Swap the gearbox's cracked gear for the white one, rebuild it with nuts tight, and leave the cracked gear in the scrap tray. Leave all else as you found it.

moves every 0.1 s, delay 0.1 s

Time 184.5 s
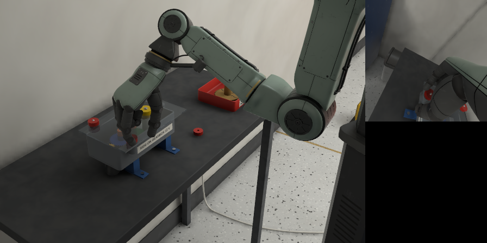C532 R471647476500600499422500438022t520528649i521585650m508553589r487548579e560620457

R494501520i498498500
R501500520i498495499
R496500512i500492499
R489499501i500490499
R492499485i500495499
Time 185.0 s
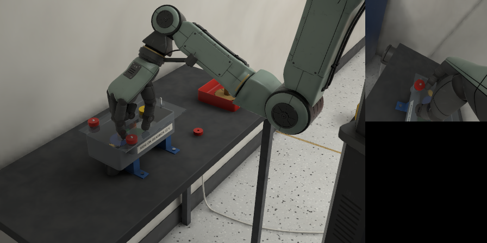C532 R466647484500600500421500439021t520528649i520584650m508552589r487548579e554619461

R499500474i500499500
R503500481i500501500
Ri500502500
R500500500
hold
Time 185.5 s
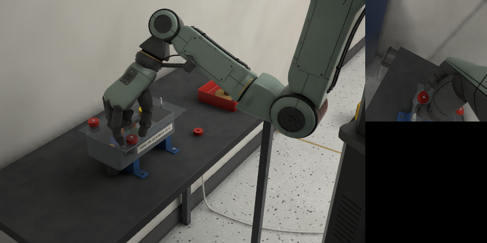C532 R466646476500600500421500439021t520528649i520584650m508553589r487548579e556619458

hold
hold
R501500499t500504500i500497500
Rt499506500i500495500
hold
